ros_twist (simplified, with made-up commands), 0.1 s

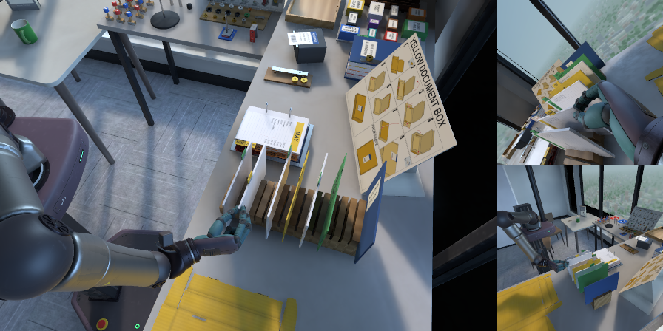R 536 4 149, 35 93 -13, 93 -36 0, 0, tips 15 41 124, 23 54 125, 8 55 125, -9 41 57, -21 38 54. Base. Camera 589 -329 882, -4 54 -84, 100 5 -2

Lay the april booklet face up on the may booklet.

twist: {linear: {x: -0.006, y: -0.031, z: 0.078}, angular: {x: 0.00, y: 0.00, z: 0.00}}
gripper: {position: 0.000}
thumb: {thumb_x: 0.000, thumb_y: 0.000, thumb_z: 0.000}
index: {index_x: 0.000, index_y: 0.000, index_z: 0.000}
middle: {middle_x: 0.000, middle_y: 0.000, middle_z: 0.000}
ring: {ring_x: 0.000, ring_y: 0.000, ring_z: 0.000}
little: {little_x: 0.000, little_y: 0.000, little_z: 0.000}
cmd_vel: {linear: {x: 0.000, y: 0.000}, angular: {z: 0.00}}
